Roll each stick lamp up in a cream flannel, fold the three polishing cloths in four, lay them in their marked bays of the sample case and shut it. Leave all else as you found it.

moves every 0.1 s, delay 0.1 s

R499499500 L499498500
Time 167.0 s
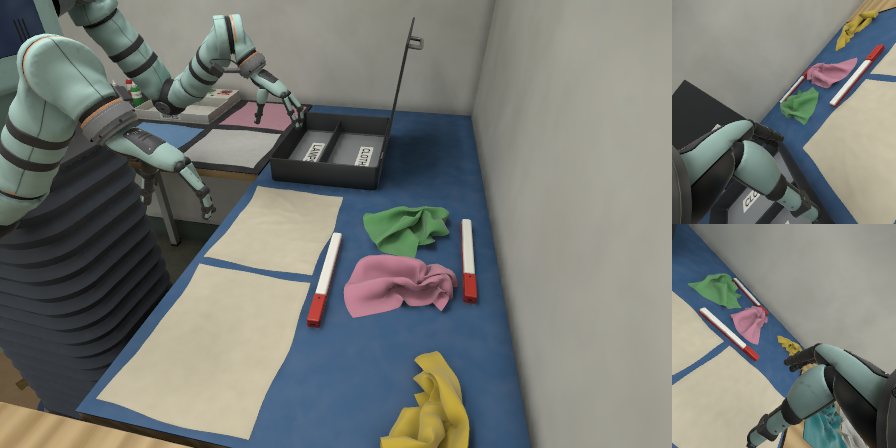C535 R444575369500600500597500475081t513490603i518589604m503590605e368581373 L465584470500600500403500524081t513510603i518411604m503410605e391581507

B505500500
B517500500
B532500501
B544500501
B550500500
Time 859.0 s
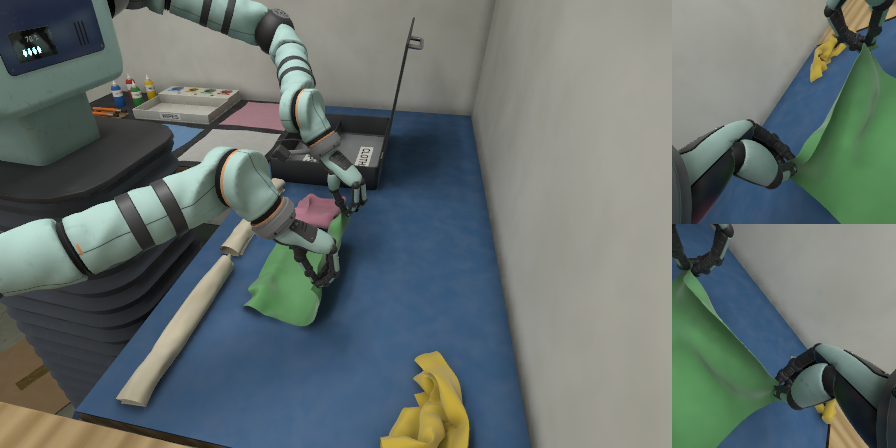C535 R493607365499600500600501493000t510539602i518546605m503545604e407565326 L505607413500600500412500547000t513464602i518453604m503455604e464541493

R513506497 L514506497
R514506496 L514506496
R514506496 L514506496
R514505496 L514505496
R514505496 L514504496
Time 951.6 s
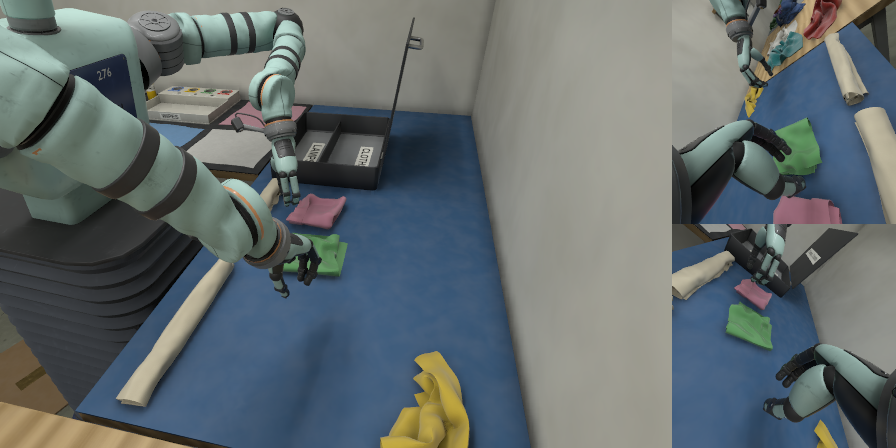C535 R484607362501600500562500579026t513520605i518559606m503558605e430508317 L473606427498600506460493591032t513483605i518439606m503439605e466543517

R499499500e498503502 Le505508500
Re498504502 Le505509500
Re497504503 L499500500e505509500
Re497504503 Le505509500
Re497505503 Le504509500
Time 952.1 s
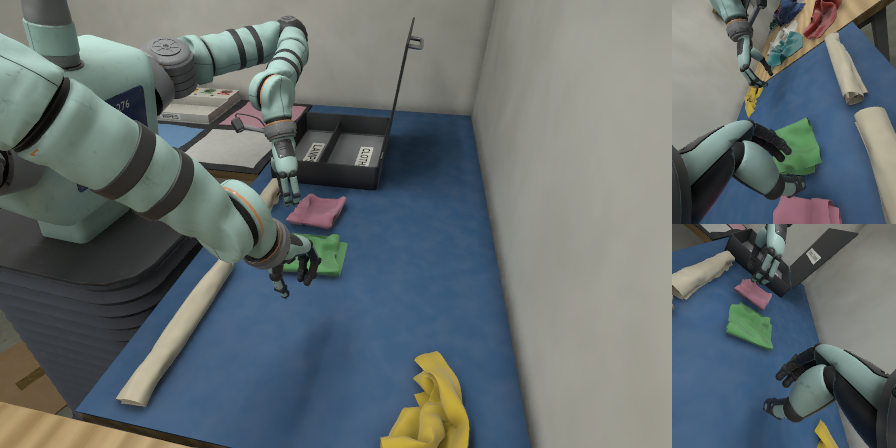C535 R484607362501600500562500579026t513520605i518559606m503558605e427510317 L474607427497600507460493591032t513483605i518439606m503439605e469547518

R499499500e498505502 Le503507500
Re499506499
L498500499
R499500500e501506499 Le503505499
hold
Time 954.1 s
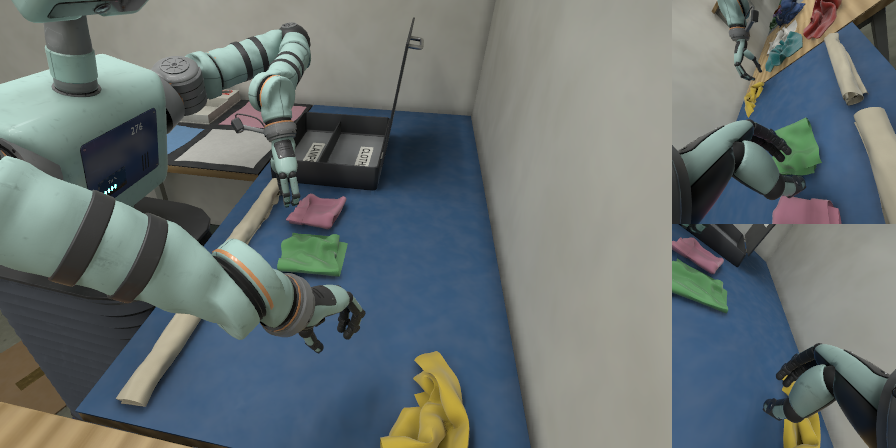C535 R500606335510599506581488558028t513519605i518560606m503559605e420521305 L473607427497600507460493591032t513483605i518439606m503439605e470551519

R519498464502512496500
R519498465502511496500
R518498467502511496500
R517498468502510496500t500499500
R515498472501509496500
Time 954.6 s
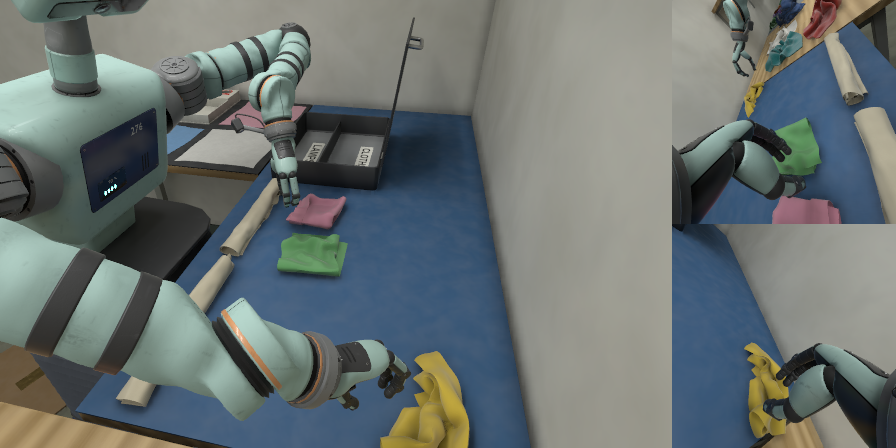C535 R511606315518598508590481539028t513519605i518560606m503560605e420529301 L473607427497600507460493591032t513483605i518439606m503439605e470551519

R513498475501509497500i500501500
R511498479501507498500
R509499484501505498500
R505498491500503498500
hold
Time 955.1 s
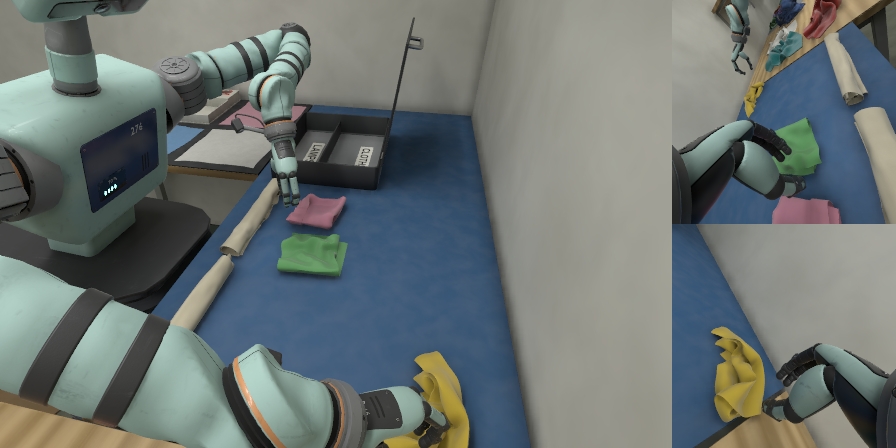C535 R518606303523597508593476527030t513518605i518561606m503560605e423534299 L473607427497600507460493591032t513483605i518439606m503439605e470551519

hold
hold
hold
R499499500500498500500 L507498492499500499500
R500500500500496500500i500499500 L515497484497499499500t500499500i500501500m500501500
R501501499500495500500 L520496479496499499500
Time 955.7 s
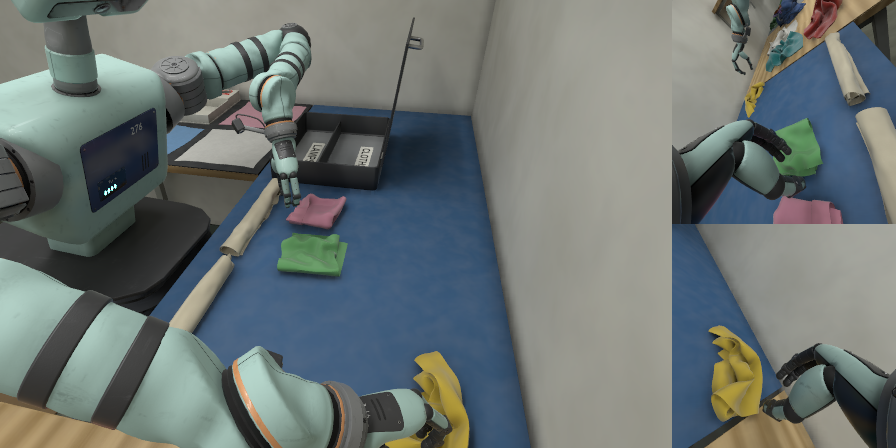C535 R518606303523597507593476528030t513518605i518561606m503560605e423535299 L475607425498600506460494591032t513483605i518439606m503439605e471551518

R501500498500494500500t500501500m500499500 L523496476496499498500
R500500499500493500500 L526495473496499497500
R500500499500493500500i500499500m501500500 L528495471495499497500t500499500i500501500
R501501499500493500500t500501500m500499500 L529495470494499497500m500501500
R501501499500492499500i500498500m500499500 L530496470494499497500
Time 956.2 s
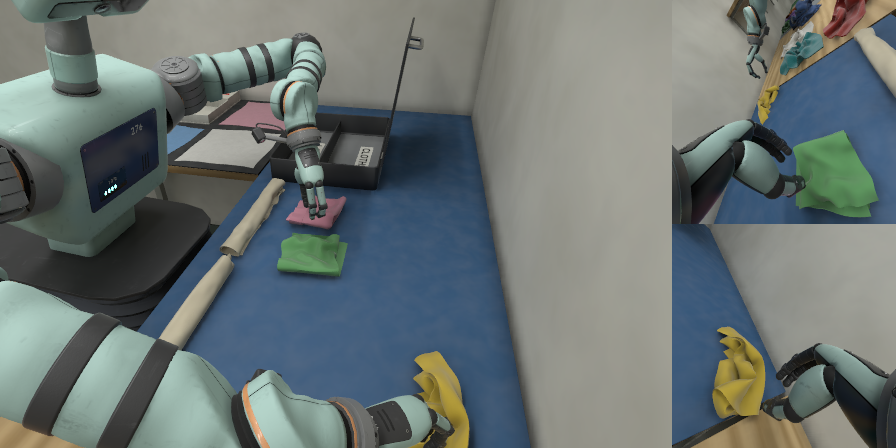C535 R519607302522597510589476538028t513519605i518560606m503560605e424539298 L489605411501600499458501591030t513482605i518440605m503439605e479555507

R502500499500492499500i500499500 L529496469495499497500m500501500
R501501499500493500500 L528496469495499497500t500499500i500501500
R501502500499493500500 L526496470495499497500m500501500
R502502501499493499500 L524498471495499498500
R502502500499492499500 L523500472496499498500
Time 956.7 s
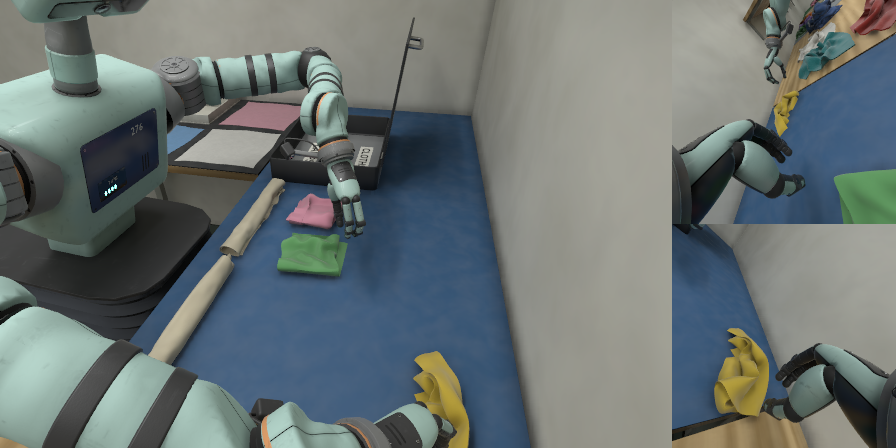C535 R521609301521597513582476551026t513520605i518558606m504559605e428544299 L505603394505599490457511590027t513481605i518441605m503441605e485560493

R502503500498492499500 L522501473496500497500
R502504500498492498500 L521503472496500497500
R502504501498492497500 L521506471496500498500
R502505501498492497500 L520509470496500498500
R502505501498492497500 L520510471497500498500
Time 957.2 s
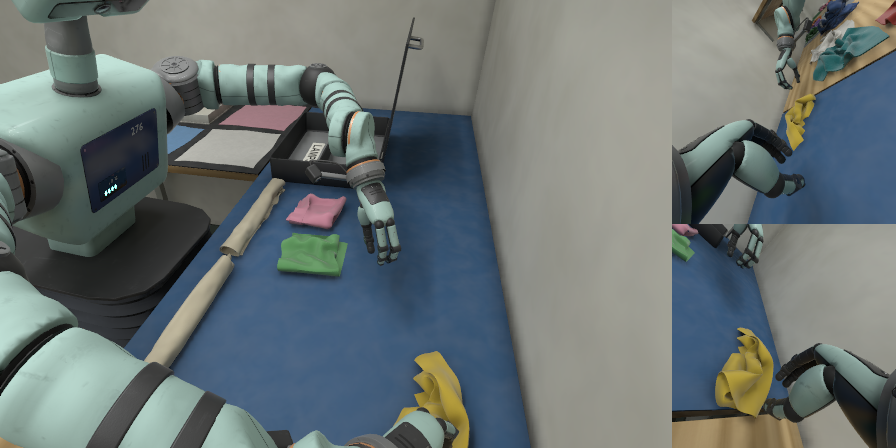C535 R523611301522597513573475564026t513520605i518558606m503559605e432550301 L518605377507598484457518589027t513480605i518441605m503441605e488566477

R502504500498492497500 L520510471497500498500
R502505501498492497500 L519510471496500497500
R502505501498493497500 L517511473
R501504501498494497500 L516511475497500498500
R500503502498494497500 L514509477497501498500
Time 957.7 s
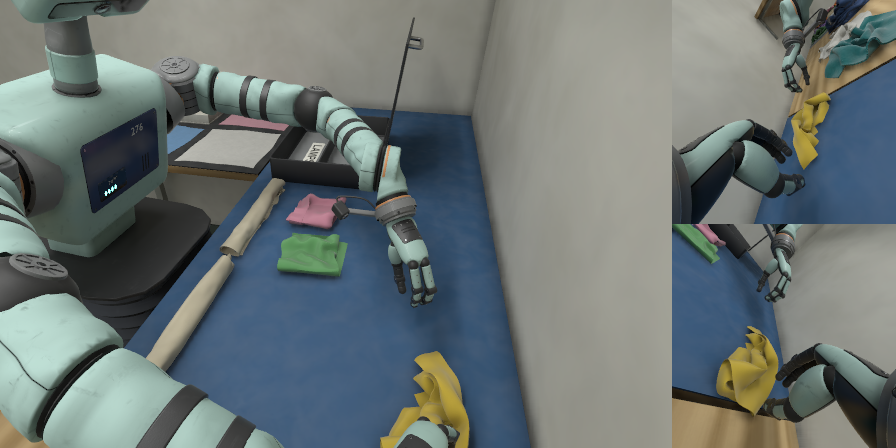C535 R525615300525596513561474575026t513520605i518558606m503559605e438559305 L530612360509597479458523588027t513480605i518441605m503441605e486572458

R500503502498494497500 L513508480497500498500
R500502502498495498500 L511507483
R499501503499497499500 L508505487498500498500
R498499503499498499500 L503502494
hold
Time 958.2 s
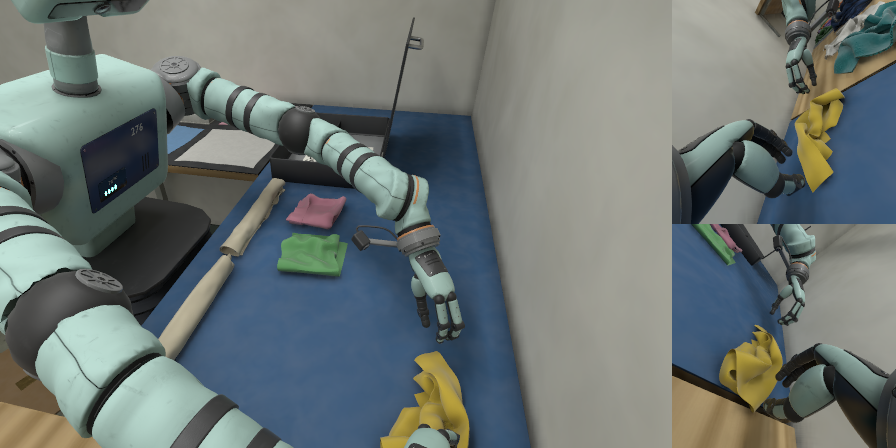C535 R526618300528595513552473581026t513520605i518558606m503559605e443568310 L537617349511596475460527587027t513480605i518441605m503441605e480576440

hold
L498498502
hold
hold
hold
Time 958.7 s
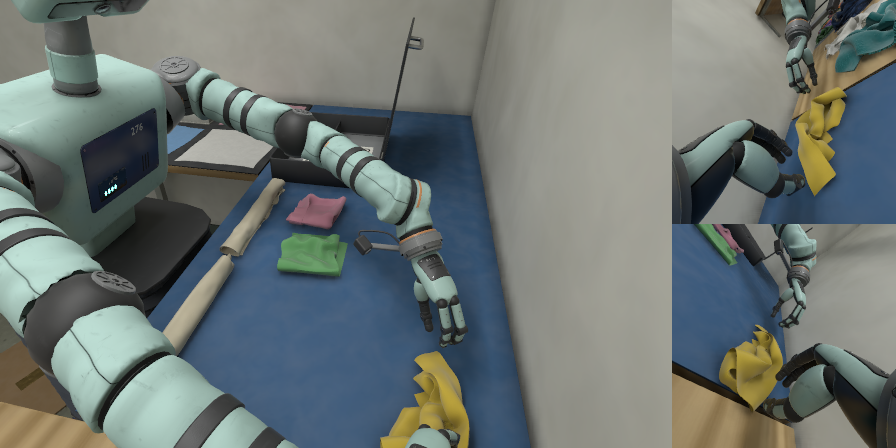C535 R527618300528595513551474582026t513520605i518558606m503559605e444569312 L538617348512596475460528587027t513480605i518441605m503441605e479576438

hold
L497497503
L496497504
L496497504
hold
hold
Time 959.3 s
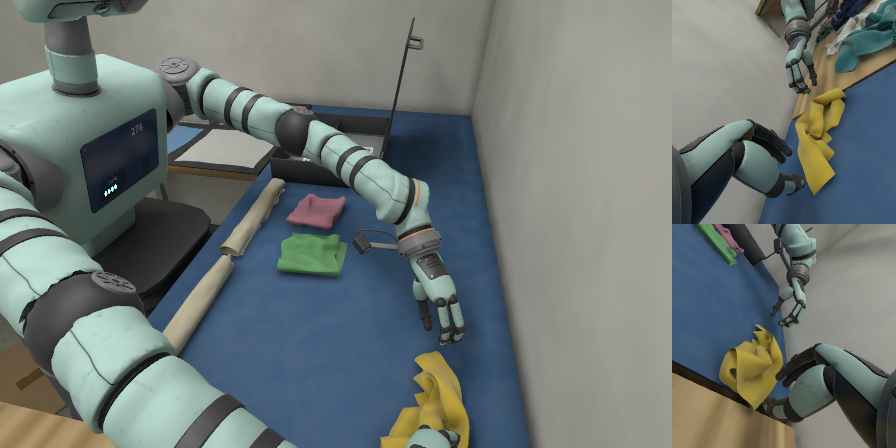C535 R527618300528595513551474582026t513520605i518558606m503559605e444569312 L537617349512596475460528587027t513480605i518441605m503441605e480577439

hold
L497500502
L497502502
L497503502
L497503502
L497503501
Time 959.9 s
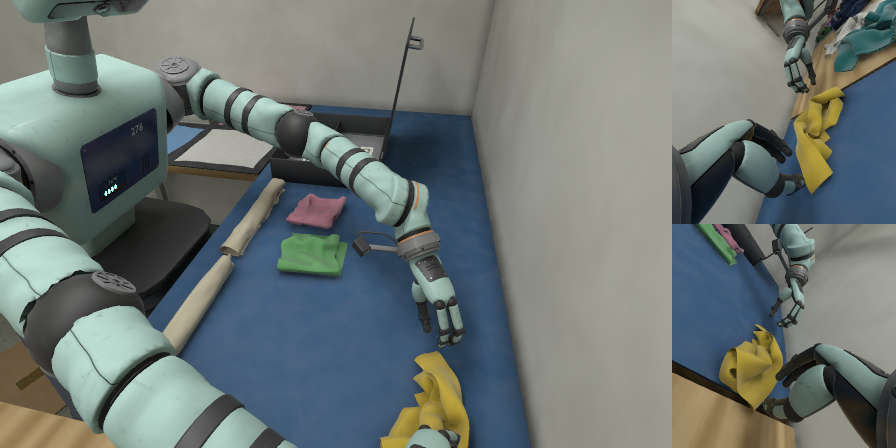C535 R527618300528595513551474582026t513520605i518558606m503559605e444569312 L537619349512596475460528587027t513480605i518441605m503441605e480577439

L497503501
L497503502
L497503502
L497503501500501500500
L496503501
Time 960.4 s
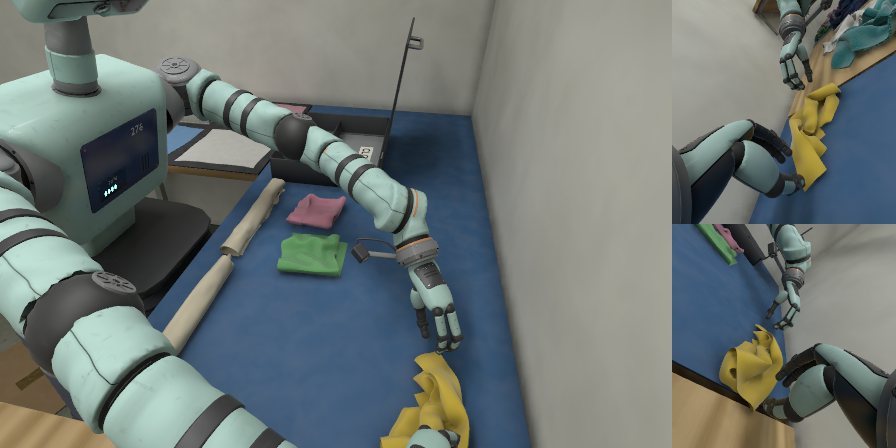C535 R527618300528595513551474582026t513520605i518558606m503559605e444569312 L537622348512596475460528587027t513480605i518441605m503441605e479579438

L496504502
L497504502
L497503502
L497503501
L497503501
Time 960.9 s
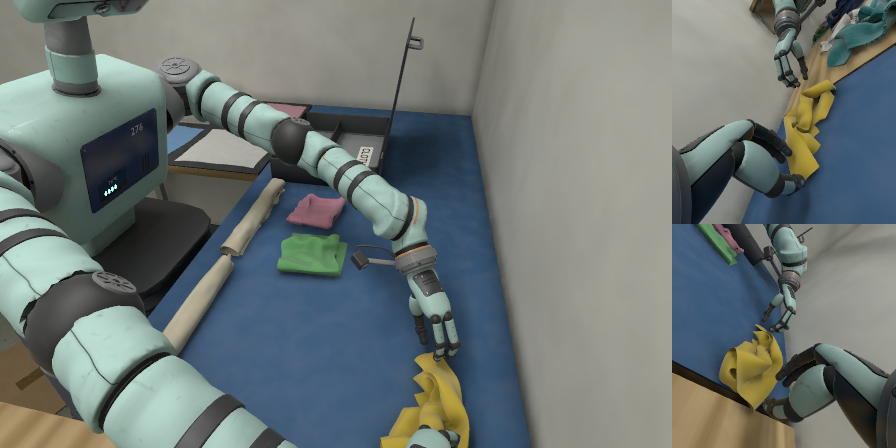C535 R527618300528595513551474582026t513520605i518558606m503559605e444569312 L536625348511596475461528588027t513480605i518441605m503441605e478580436

L496503502
L496503502
L497502502
hold
hold
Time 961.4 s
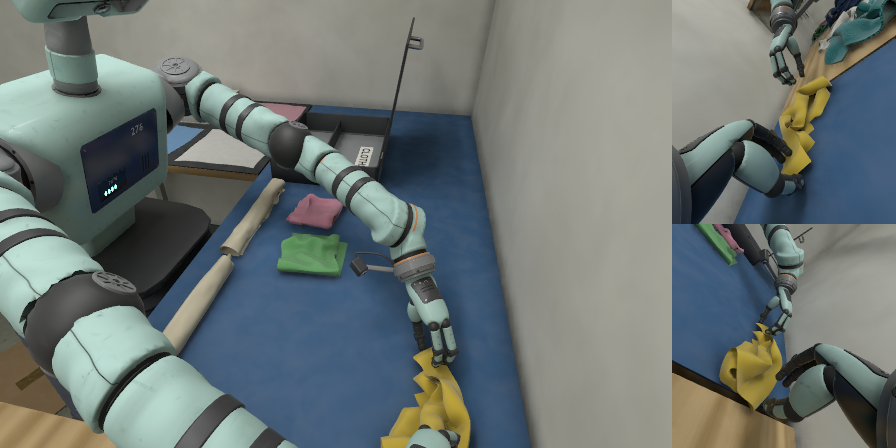C535 R527618300528595513551474582026t513520605i518558606m503559605e444569312 L536628347511596475461528588027t513480605i518441605m503441605e476582435

hold
hold
L497499503
hold
L497498503
hold
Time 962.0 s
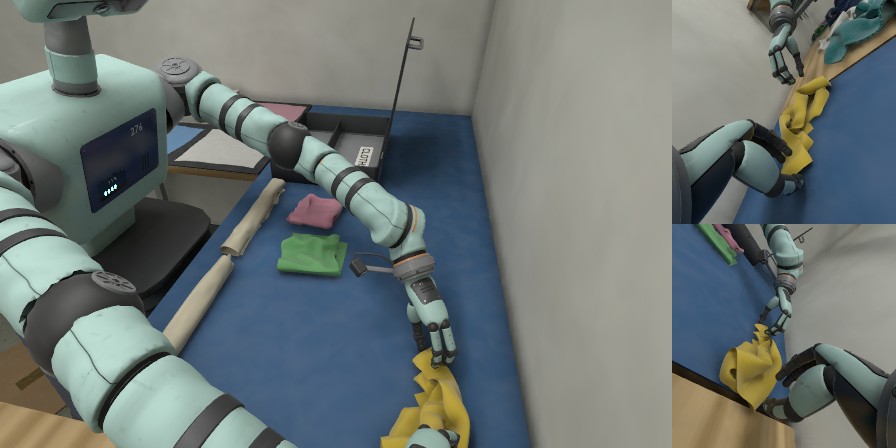C535 R526618300528595513551474582026t513520605i518558606m503559605e444570312 L536628347511596475461528588026t513480605i518441605m503441605e476582435

Li500501500
L498498502t500499500i500502500m500501500
hold
Lt500497500i500502500
L498498501t500492498i500505498m500503499
Lt501487497i500508498m500504499
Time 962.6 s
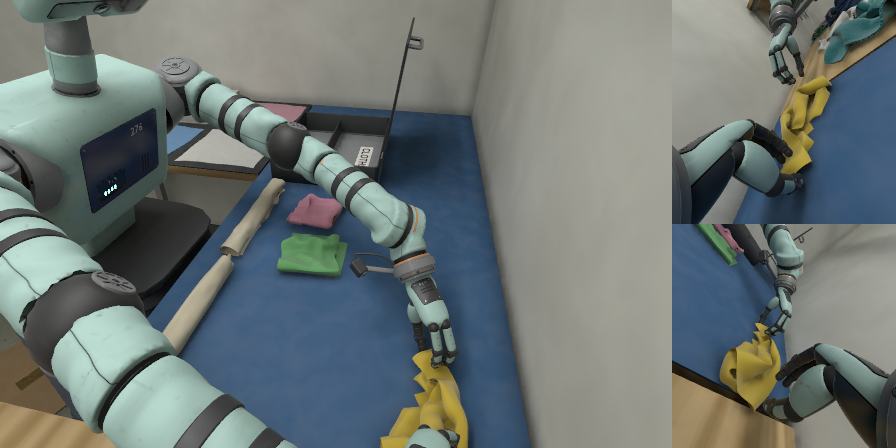C535 R526618300528595513551474582026t513520605i518558606m503559605e444570312 L536628347511596475461528588024t513479605i518443605m503442605e476582434

L497499502t500491497
Lt500496499i500503500
Lt499501500
Lt500504502i500498501
L497498503
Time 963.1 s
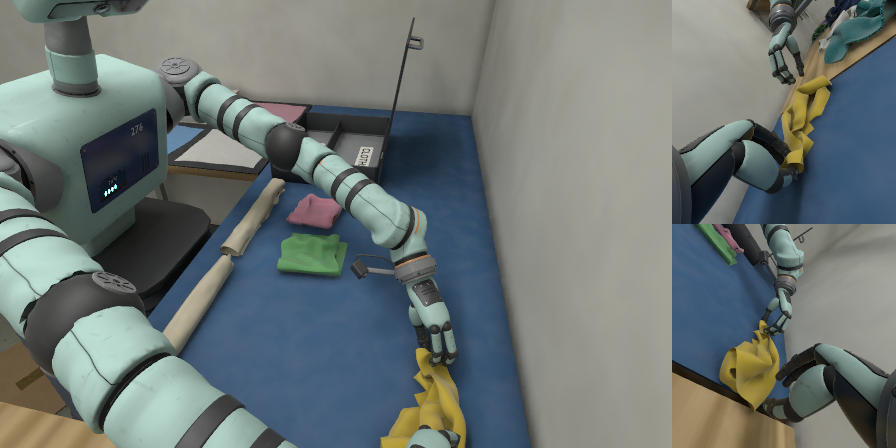C535 R527618300528595513551474582026t513520605i518558606m503559605e444569312 L536628346511596475461528588009t513469602i518449604m503446604e475581433

Lt500504502m500500501
L497499503
hold
Lm500501500
hold
hold
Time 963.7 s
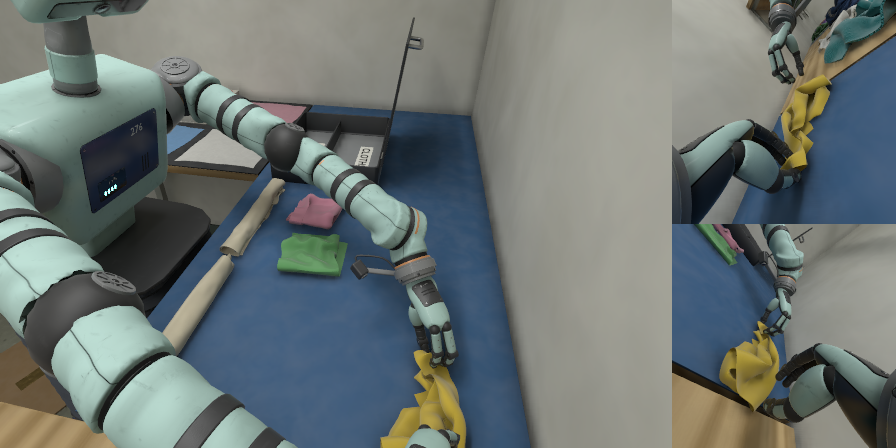C535 R527618300528595513551474582026t513520605i518558606m503559605e444569312 L537628347511596475461528588014t513473604i518448605m503446605e475581432

Lm500501500
hold
L497499502
hold
R496498503
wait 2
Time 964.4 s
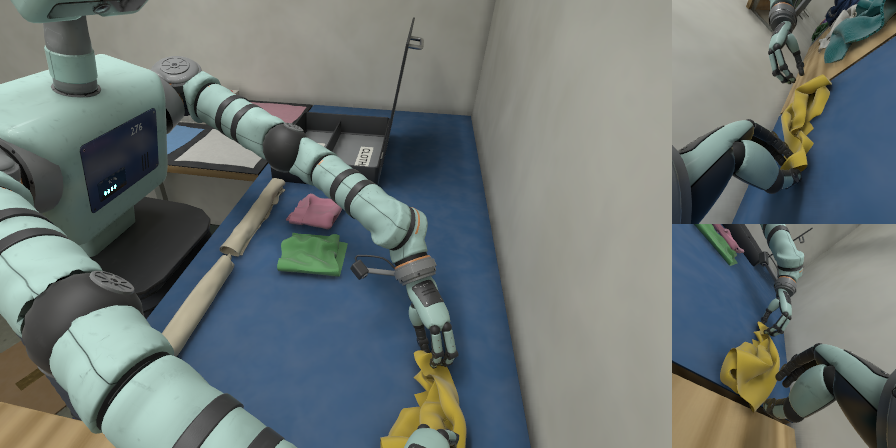C535 R526618300528595513551474582026t513520605i518558606m503559605e444569312 L537628346511596475461528588014t513473604i518448605m503446605e474581431

Lt500502500i500498501m500499500
Lt499503500i500497501m500498500
L497498502t499504500
hold
L497499502t499504501
Lt499503501i500501500m500501500
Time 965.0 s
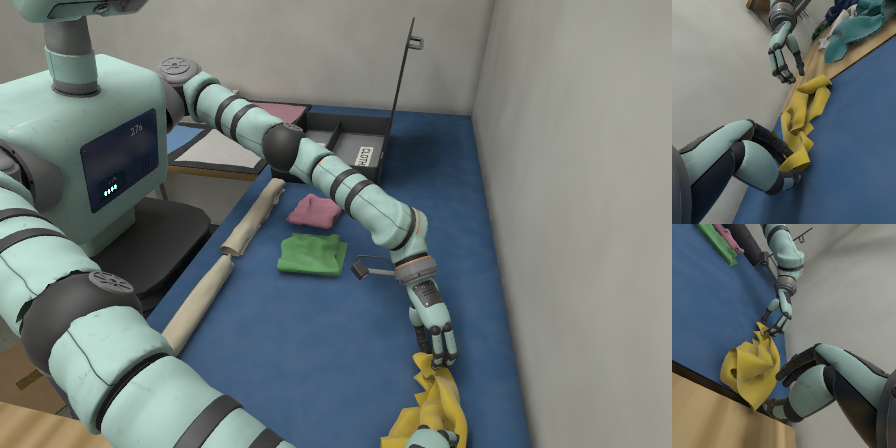C535 R526618300528595513551474582026t513520605i518558606m503559605e444569312 L537628346511596475461527588017t513475604i518445606m503445605e474581431

hold
L497499502t500499500i500503499
Lt501495499i500506498m500502499
L498499502t501490498i499508498m500504499
L498499501t501487496i499508497m500504498
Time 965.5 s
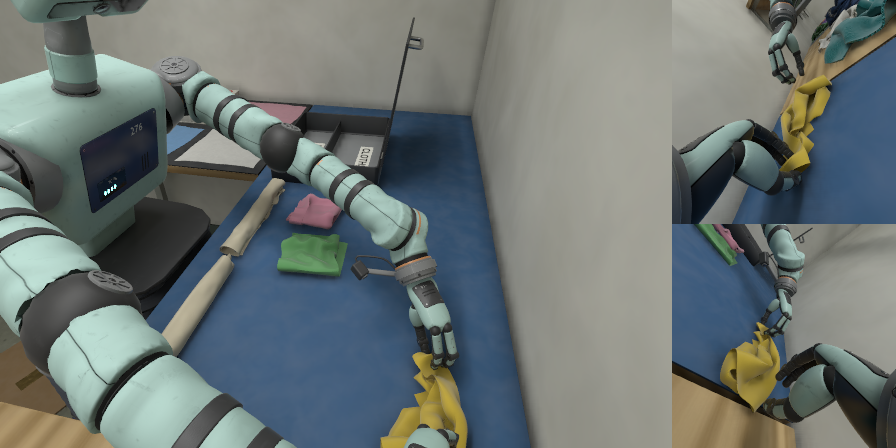C535 R526618300528595513551474582026t513520605i518558606m503559605e444569312 L537628346511596475461527588016t513475604i518448605m503446605e473580429

Lm500504499
Lt500496499i500503500
L496496504t500500501i500501500m500500501
Lt500501501i500500501
Lt500502501m500500501
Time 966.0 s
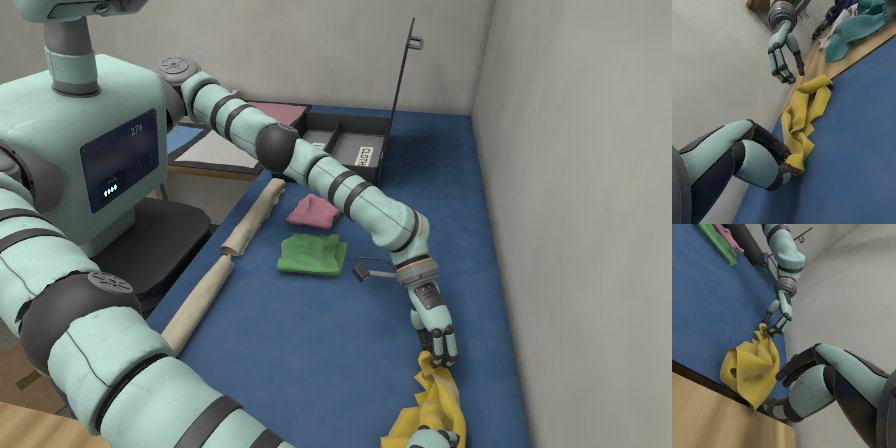C535 R526618300528595513551474582026t513520605i518558606m503559605e444569311 L537629345511596475461528588002t513466602i517454604m503450604e472579427

Lt500501500
Li500501500m500501500
Lt500499500
Lt500495499i500504499m500502499
Lt501492497i500506498m500503499
Lt501492497i500506498m500504499
Lt501492497
hold
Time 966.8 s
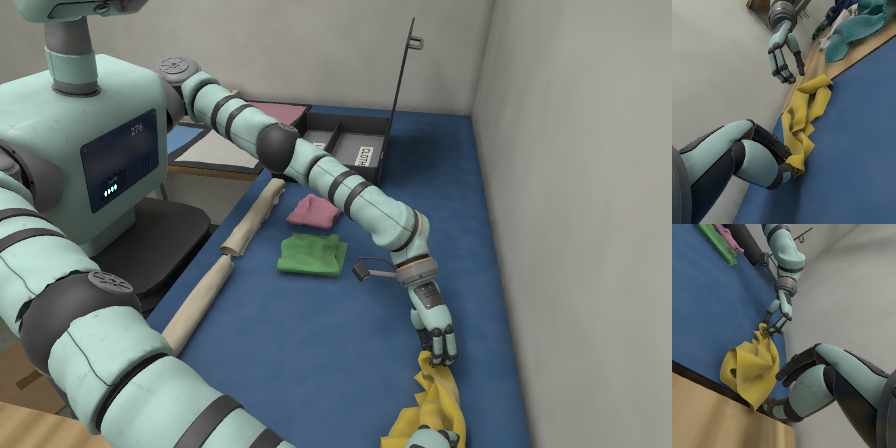C535 R526618300528595513551474582026t513520605i518558606m504559605e444569311 L537629345511596475461528588000t513466603i517454604m503454604e472579427

Li500507498
Lt501492497
Lt501491497
Lm500501500
hold
Li499507497m500502499
Li499508497
hold
Lt501490497m500501500
L497496504
L497492505
L496488506t501490496i499509497m500502500
L496486508500499500500
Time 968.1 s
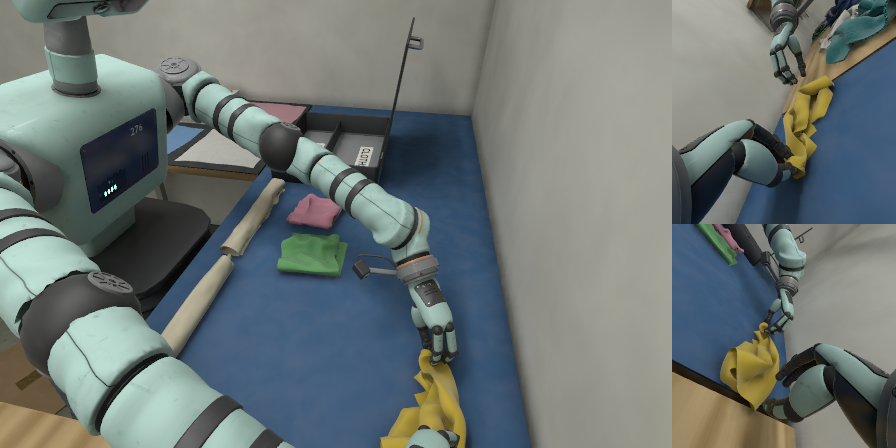C535 R526618299528595513551474582026t513520605i518558606m503559605e444569311 L537627346511596475461527588000t513465604i518454605m503455604e473580429

L497484508m500502499
L498484508500499500500t501489496
L498485509500498500500i499509496
L498487512500498501500
L499488515500497501500
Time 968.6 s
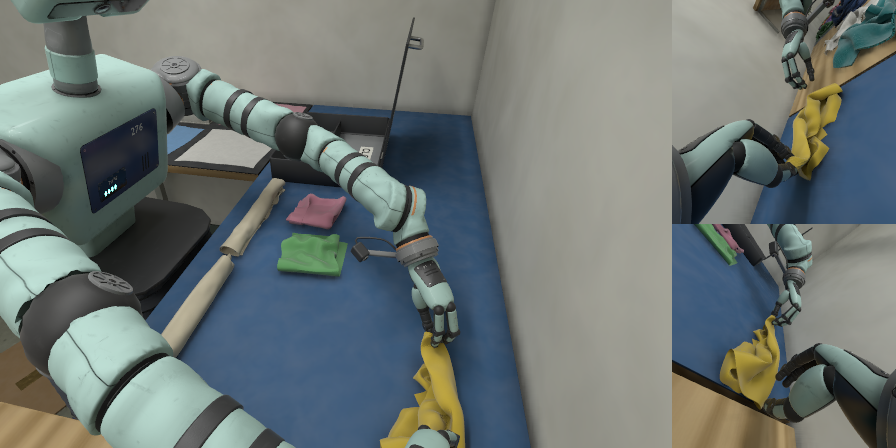C535 R526618299528595513551474582026t513520605i518558606m503559605e444569311 L537620349512596476458527587000t513466604i518454605m503456604e479578439

L500488518500497500500
L500489518500497500500
L499490516501497501500
L499493512501498501500
L499496506
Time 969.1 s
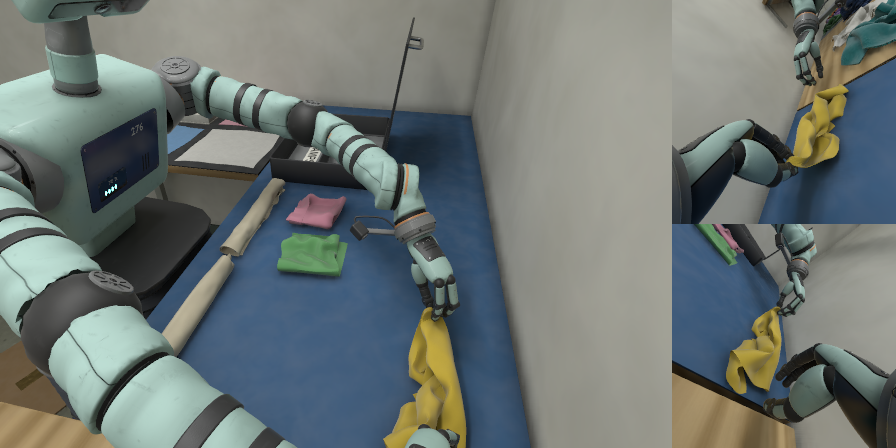C535 R526618300528595513551474582026t513520605i518558606m503559605e444569311 L538615357513597478453526584000t513465604i518454605m503456604e484576450

hold
hold
L498498502
hold
R493492503501502502500 L497493502500499500500
R489486501502505505500 L495487502500498500500
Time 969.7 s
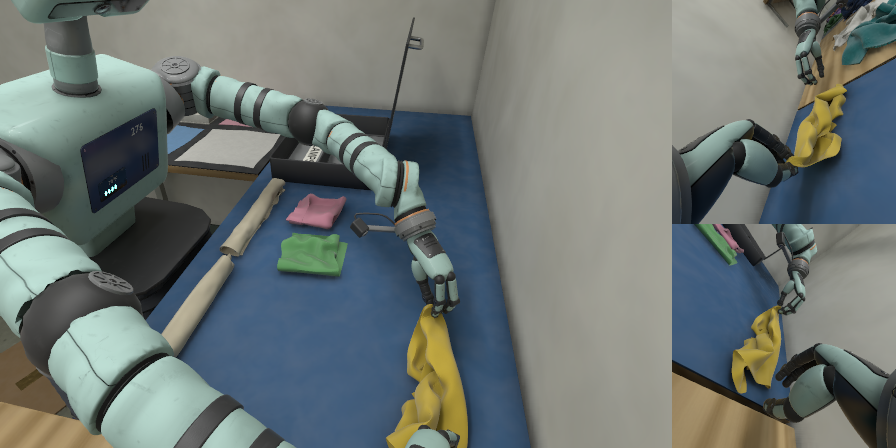C535 R526618300528595513551474582026t513520605i518558606m503559605e444569311 L538615358512597478453526584000t513465604i518454605m503456604e484576451

R485481500502507507500 L492482503500498500500e503488503
R483479500503508509500 L491479503500498500500
R482479501503508508500 L490479503501498501500
R482481502502508507500i500501500m500501500 L490479503501498501500
R480484504501508505500 L491479504
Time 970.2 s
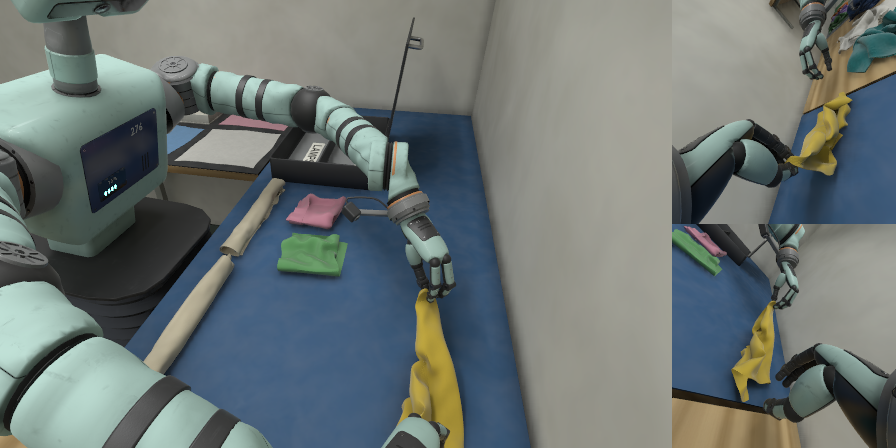C535 R519609299518597515564477573026t513520605i518558606m503559605e434552302 L535606359513597479449525583000t513465604i518454605m503456604e486569454

R478487507500509503500t500499500i500502500 L490479506501499500500
R476488509499509503500m500501500e472481487 L489479507501499501500e502495501
R474489510499509503500e470484488 L489478509501499501500e501488507
R475490510498509502500t500499500m500501500e472485491 L489480510501499501500
R475491510498509502500t500499500i500501500m500501500e473487493 L490481510501499501500
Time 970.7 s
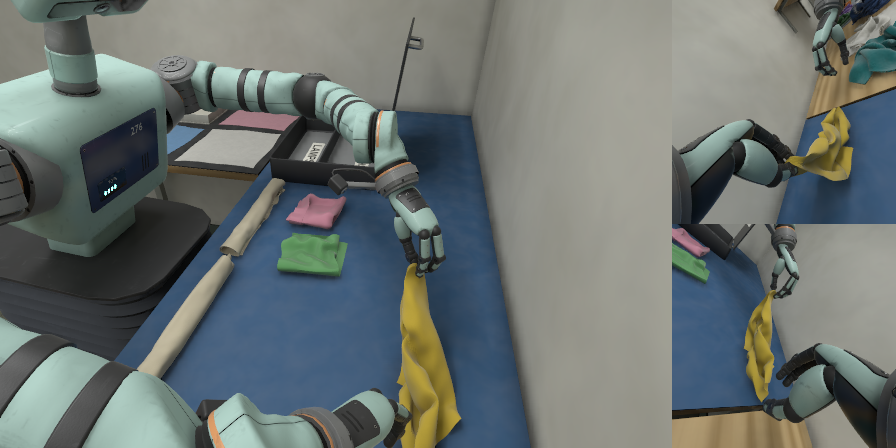C535 R507603302513598511578482561029t513519605i518560606m503560605e418539295 L530595361512597481447523582000t513465604i518454605m503456604e487563459

R478492510499508502500t500498500m500502500e478492494 L492483508501499501500
R483493508499506502500m500501500e484495496 L493486506
R490496505 L495491505
R496497503
R499498501500500500500
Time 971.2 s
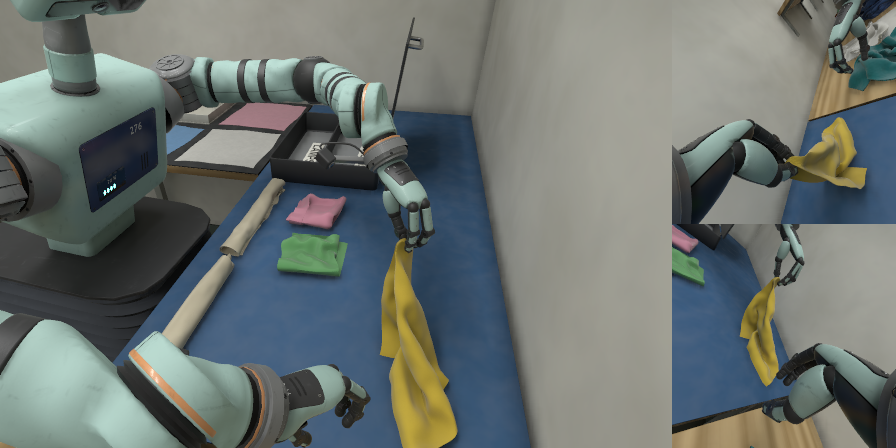C535 R497601305512599507585486551032t512517605i518561606m503562605e405534291 L526588365512598482446521581000t513465604i518454605m503456604e487557463

hold
hold
hold
R498497502 L499498501
R498497503 L500498500
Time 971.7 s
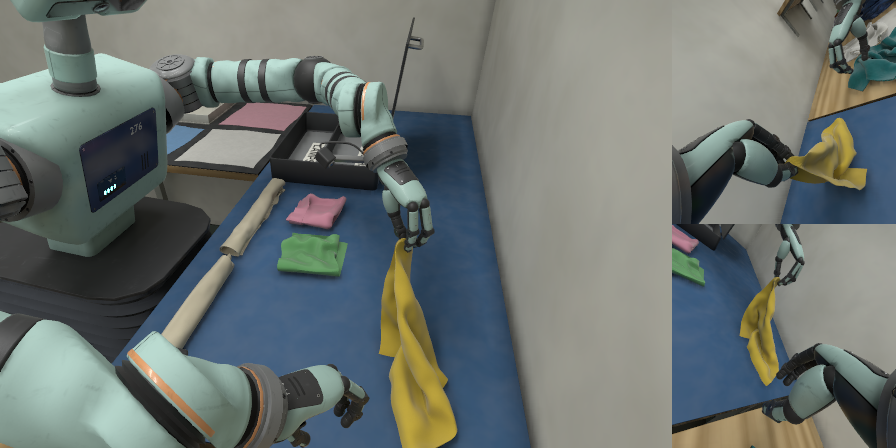C535 R497600305512599507585486551032t512517605i518561606m503562605e405534291 L526588365512598482446521581000t513465604i518454605m503456604e487557463

hold
hold
R502499507 L501502507
R505500514500501501500e510503502 L504506514500499500500
R507501520 L507509519
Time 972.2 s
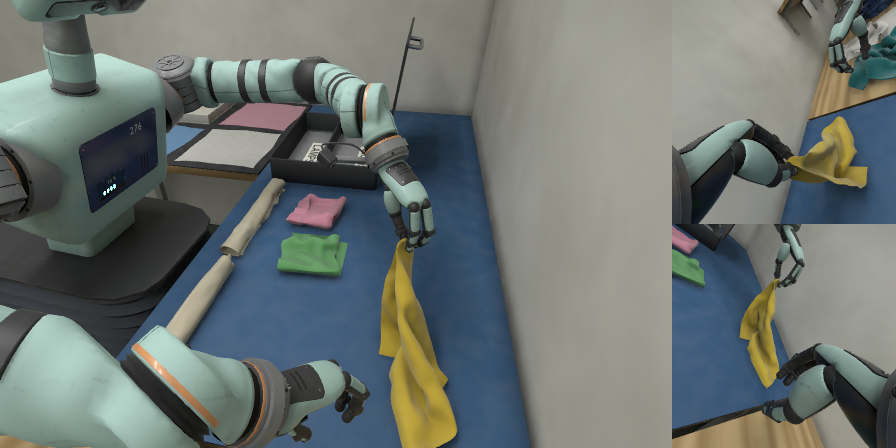C535 R498601307512599507585486550032t512517605i518561606m503562605e405533292 L527589366512598483445521581000t513465604i518454605m503456604e488558463

R508502522499501500500 L508510520
R509502524499501500500 L507511521
R509503525499501501500 L506512521
R510503525499502501500 L506514521
R510503525 L506516521
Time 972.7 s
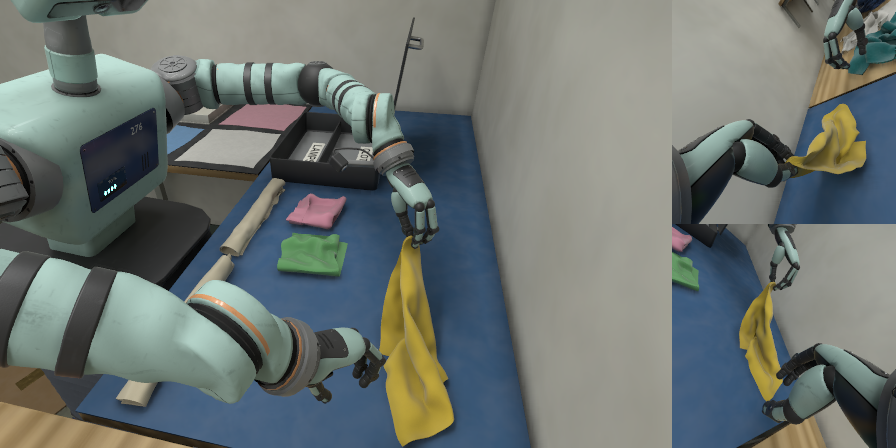C535 R503603319510599506587488549032t512517605i518561606m503562605e413531295 L531596377512598483445521581000t513465604i518454605m503456604e488562472

R509503524500501500500 L506517520
R508502522500501501500 L506517520
R507501519 L504515517
R505501514500501500500 L503512514501500500500
R502500508 L501506508
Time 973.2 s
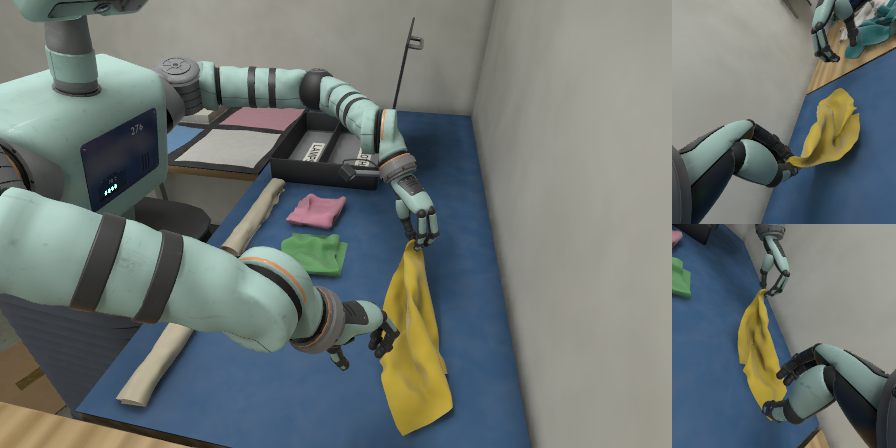C535 R508605330509599505588490547032t512517605i518561606m503562605e422528302 L535606387512598483445521581000t513465604i518454605m503456604e487568481

hold
hold
hold
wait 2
L499499500
hold
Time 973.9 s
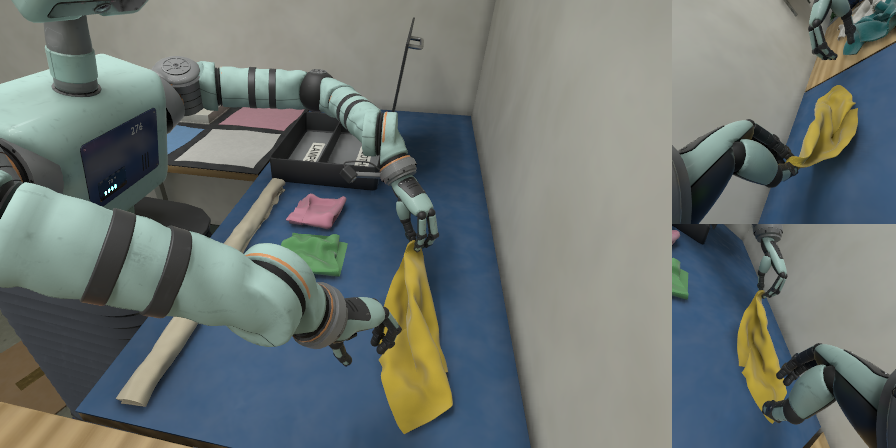C535 R509606332509599505588490546032t512517605i518561606m503562605e423527303 L535607388512598483445520581000t513465604i518454605m503456604e487569482

hold
hold
Re502506498 L499498501
Re500514492
R499499501e498518489
Re497520488
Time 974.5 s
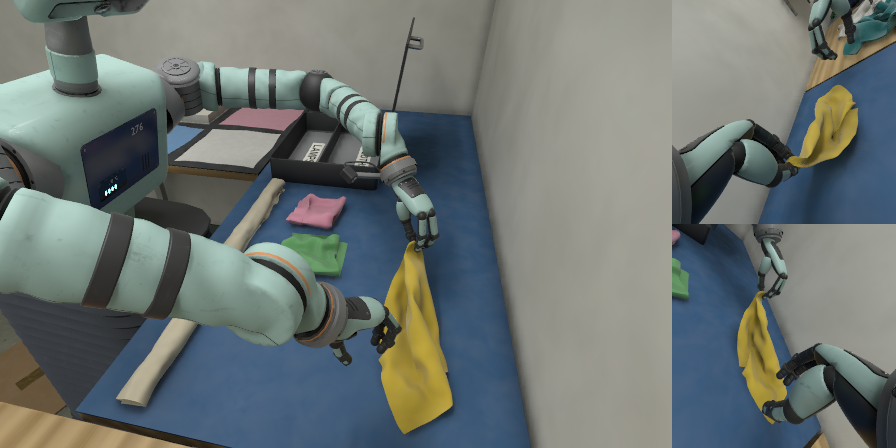C535 R509606332509599505588490546032t512517605i518561606m503562605e422530301 L535607388512598483445520581000t513465604i518454605m503456604e487569482

Re495524486
Re496528486
Re498529487
Re498529490 Le500502498
Re498531491
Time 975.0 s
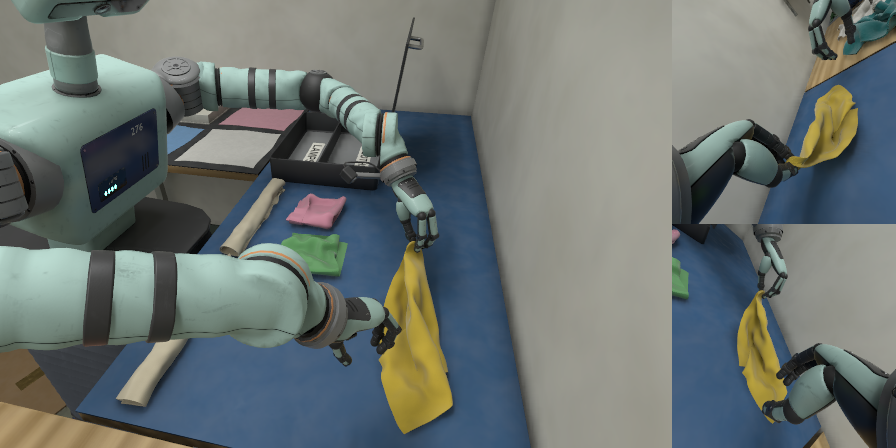C535 R509606332509599505588490546032t512517605i518561606m503562605e419542294 L535607388512598483445520581000t513465604i518454605m503456604e487569482

Re500532493
R499498501e501532495
Re502532497
Re501534498
Re504536501
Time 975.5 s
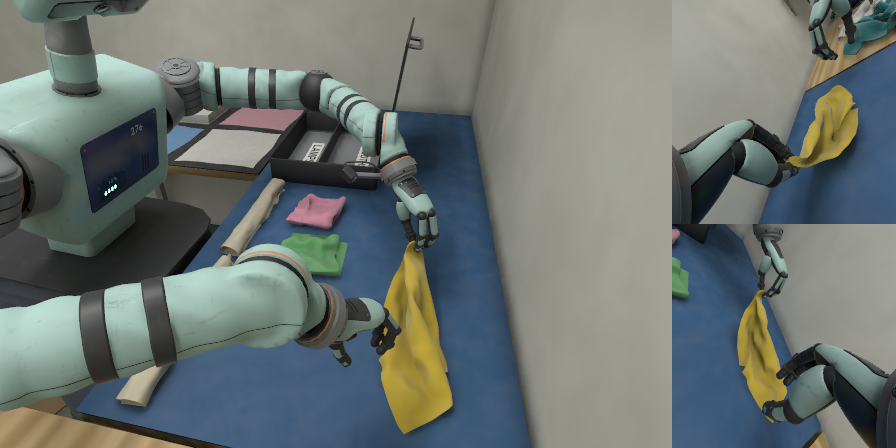C535 R509606331509599505588490546032t512517605i518561606m503562605e417558290 L535607388512598483445520581000t513465604i518454605m503456604e487569482

Re504535503
hold
R499498501
hold
hold
R500498502
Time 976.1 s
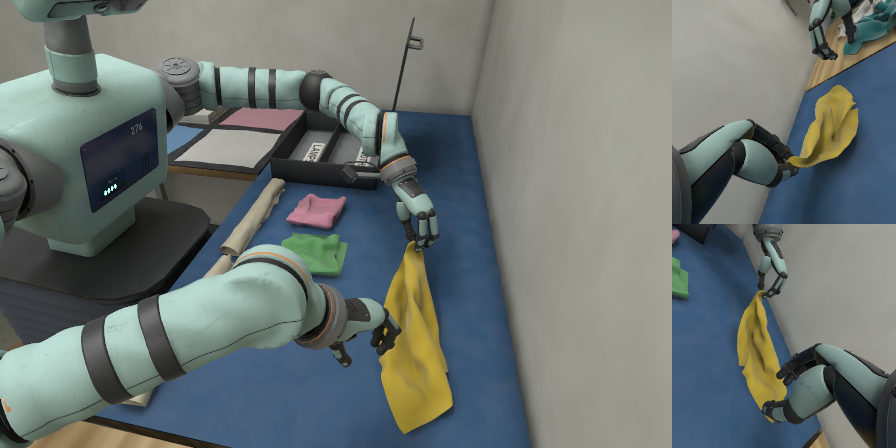C535 R509606331509599505588490546032t512517605i518561606m503562605e417570290 L535607388512598483445520581000t513465604i518454605m503456604e487569482

R500496505501498499500
R500494511503495497500
R502491519506493495500e505505503
R503487525508490492500e506503503
R504483530511489489500e506503503
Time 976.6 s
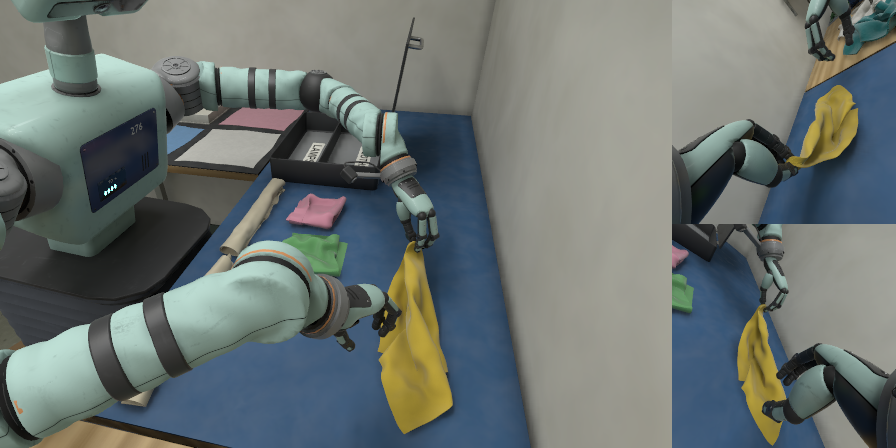C535 R510603338514598513583482553032t512517605i518561606m503562605e418571290 L535607388512598483445520581000t513465604i518454605m503456604e487569482

R505478534514489487500e507504504
R506472536516489484500e507503504
R508467535518491482500e508504505
R510462531520495481500e508505505
R512459526521500481500e508505505
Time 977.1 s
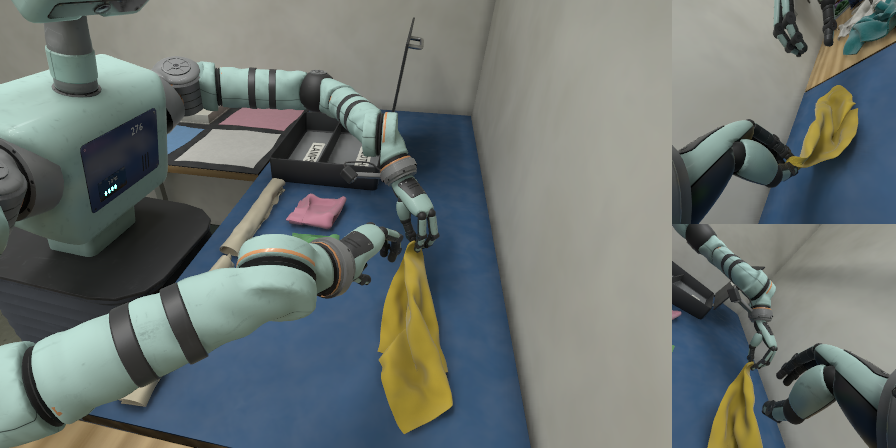C535 R515588357535583544562445556032t512517605i518561606m503561605e420572292 L535607388512598483445520581000t513465604i518454605m503456604e487569482

R515460518520506482500e509506506
R519463509519512484500e509507506
R521470500518517488500e509508507
R523482492514521494500e510508507
R523494486510524501500e510506507
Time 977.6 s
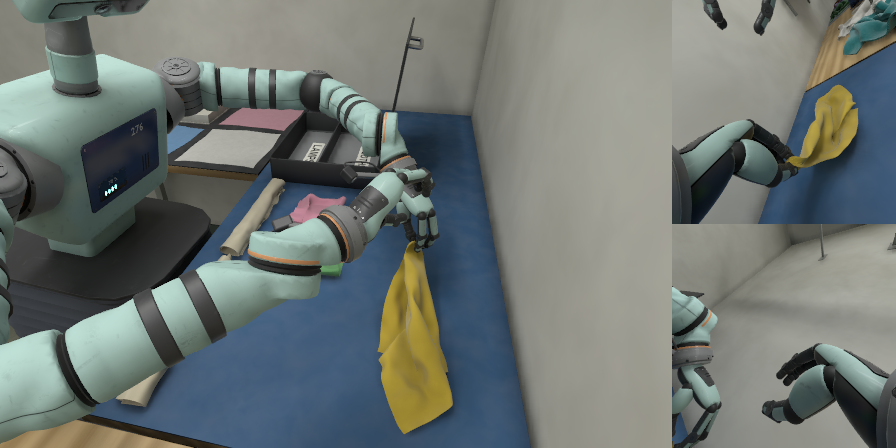C535 R526569362564552557550416521032t512517605i518561606m503561605e424573294 L535607388512598483445520581000t513465604i518454605m503456604e487569482

R520508484506524507500e509506507
R515521484501523513500e509505508
R508532486497521519500e509504507
R500540490493516524500e509503507
R492544495490511526500e509502507
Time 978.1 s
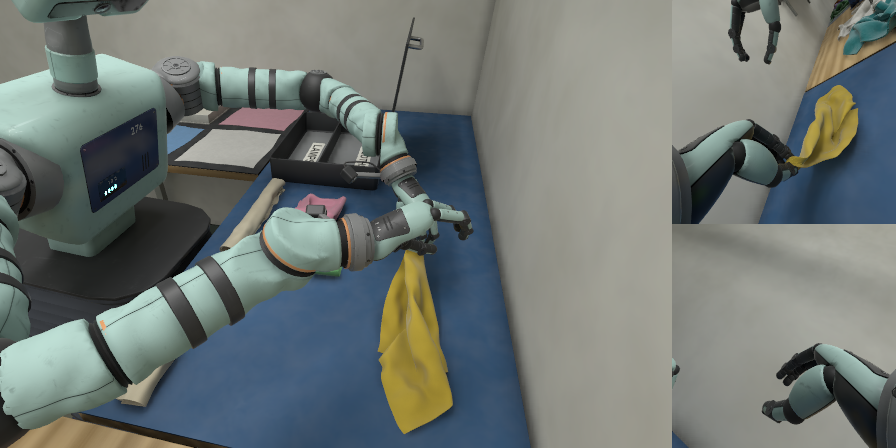C535 R535581353569566530570429493032t512517605i518561606m503561605e428574297 L535607388512598483445520581000t513465604i518454605m503456604e487569482

R485543499489506527500e508501507
R479541502488502527500e508501506
R476535505489499525500e508500506
R476529506490496522500e507500506
R477522506491494519500e506499505
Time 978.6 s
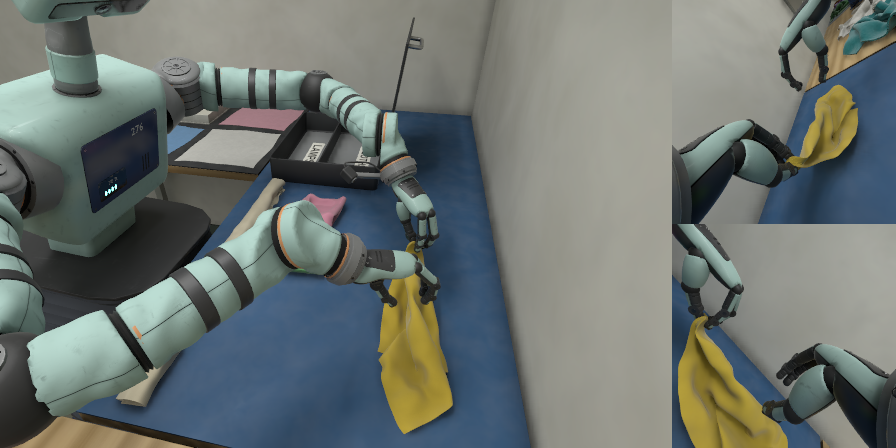C535 R524604352532594509595468500032t512517605i518561606m503561605e431576300 L535607388512598483445520581000t513465604i518454605m503456604e487569482

R479517505493495516500e505500504
R484511504495496512500e504501504
R490505503497497508500e503500503
R494501502499498504500
hold
